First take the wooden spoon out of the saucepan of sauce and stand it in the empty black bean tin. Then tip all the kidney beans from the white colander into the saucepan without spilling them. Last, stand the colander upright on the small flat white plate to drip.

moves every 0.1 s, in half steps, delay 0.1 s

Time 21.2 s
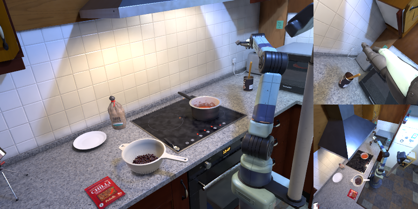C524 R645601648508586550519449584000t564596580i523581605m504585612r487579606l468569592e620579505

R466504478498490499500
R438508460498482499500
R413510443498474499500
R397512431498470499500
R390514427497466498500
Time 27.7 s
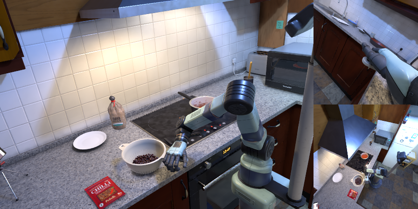C524 R506679457490587452455453424000t564596580i523570599m504572605r487567599l469560586e565589445

Ri499490491m501489490r500490490l501492492
hold
Ri500491491m500490490r500491490l501493491
R500500500l500499499
Rt499500500r500499498l500499499
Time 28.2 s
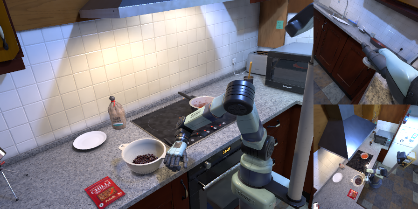C524 R506679457490587452455454424000t565596580i522559589m505561594r487556588l471552577e565589445

Rt498501500i500499498m500498498r501499498l500499499
Rt497501500i500499498m500498498
Rt496502499r500499498
Ri500499498m500498498r500499498l500499499
Rt496502499i500499498m500499498r500499498
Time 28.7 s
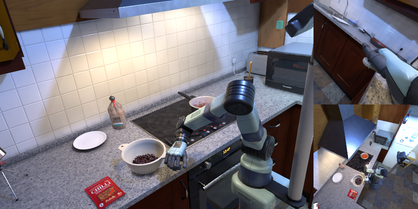C524 R506679457490587452455454424000t560598579i523557586m505558591r488555585l471551576e565589445

Rt496502499m500499498
Rt496501499i500499498m500499497r500499498l500499499
Ri500499498m500498497r500499498l500499498
Rt498500500i500498497m500498497r500499497
Ri500498497m500498497r500498497l500499498
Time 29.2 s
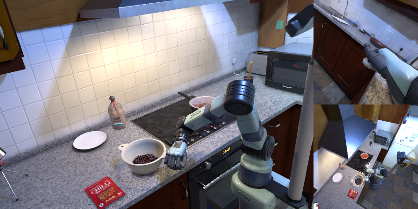C524 R506679457490587453455454424000t555599578i523556583m505555586r488553582l471549574e565589445

Ri500498497m500498496r500498497l500499498
Ri500498497m500498496r500499497
Rt499501500i500499497m500498496r500499497
Ri500499497m500499496r500499497l500499499
Ri500499497m500499496r500499497
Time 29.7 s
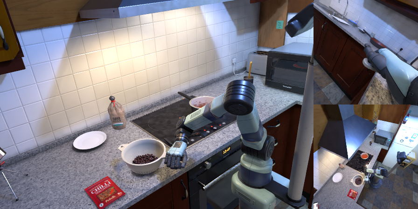C524 R506679457490587453455454424000t554600578i523553577m505552580r488551577l471548572e565589445

Ri500499497m500499496r500499497l500499499
Ri500499497m500499497r500499497l500499499
Ri500499497m500499497r500499497l500499499
Ri500499497m500499497r500499497l500499499
Ri500499497m500499497r500499497l500499499
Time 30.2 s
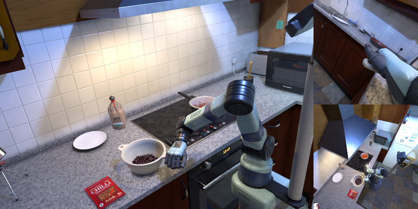C524 R506679457490587453455454424000t554600578i523552573m505551575r488549572l471547570e565589445

Ri500500497m500500497l500499499
Ri500500497m500500497r500500497l500500499
Ri500500497m500500497l500500499
Ri500500497m500500497r500500497l500500499
Ri500500497m500500497l500500499
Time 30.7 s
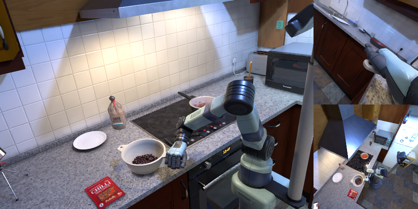C524 R506679457490587452455454424000t554600578i523551569m505550570r488549568l471546569e565589445

Rt502499500m500500497r500500498l500500499
Rt505498501r500500498
Rt508497501m500500498l500500499
Rt509496502i500500498m500500498r500500498
Rt506497501i500500499m500500499r500500501
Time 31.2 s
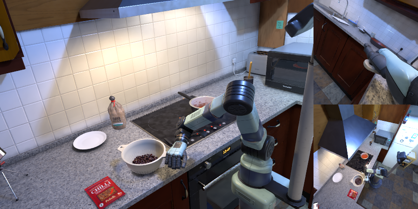C524 R506679457490587452454453424000t559598579i523551568m505550568r488549565l471546567e564589445

Ri500501506m500500505r500499506l500501502
Ri500503511m500503514r500503514l500502504
Ri500505514m500506518r500505517l500503505
Rt501499500i500504509
Ri500504507m500506508
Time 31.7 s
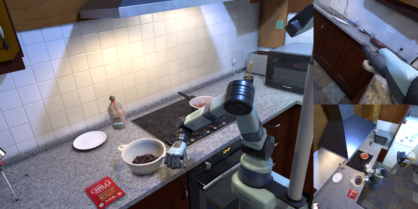C524 R506679457490587452455453424000t564596580i522554581m505553584r488551581l471549572e565589445

hold
Ri500501502m500502502r500501500
R501500503500496500500i500501501m500501502r500501501l500501502
R503496506500488500500
R506496513501478498500e482498527
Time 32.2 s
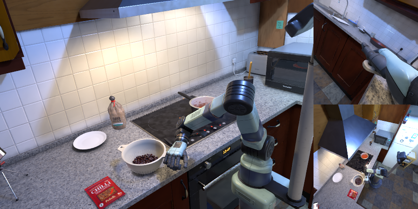C524 R506679458491587452455454423000t565595579i522557586m505558590r488554585l471550574e564590445

R511496518501468498500t500500501e476494542
R514498520501462498500e476492551
R512502519501464498500e472498541
R510502515501472498500
Rt500500499
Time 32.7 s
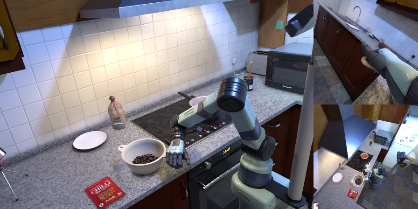C524 R509679461503588452474455415000t565595580i522557586m505558590r488554585l471550574e559589453

R502502504
hold
hold
hold
Ri500494490m500494488r500494489l500496491
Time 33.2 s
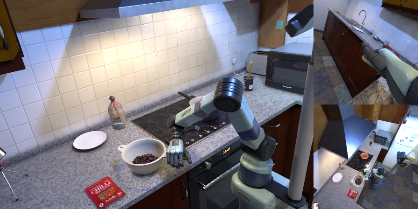C524 R509679462505588453478455414000t565595579i522557586m505558590r488554585l471550574e558589453

hold
Ri500494489m500494488r500495488l500496491
Ri500496491m500495490r500496490l501500500
Rt499501500i500500499m500500499r500501500l501500500
Ri500500499m500500499r500500499
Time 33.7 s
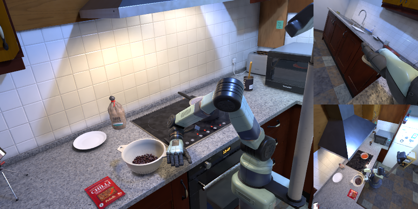C524 R509679462505588453478455414000t565595579i522549572m505550573r488546569l472547566e558589453

Ri500500499m500500499r500500499l499500499
Ri500500498m500500498r500500498
Ri500500498m500500498r500500498
Ri500500498m500500498l500500499
Ri500500497m500500497r500500497
